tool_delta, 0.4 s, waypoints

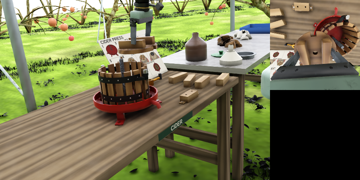R 9 160 1216, -13 99 10, -55 1 -84, 106. Base. Camera 445, -3 30 95, 99 10 0

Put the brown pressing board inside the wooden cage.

R510517494501498512490 B500500500
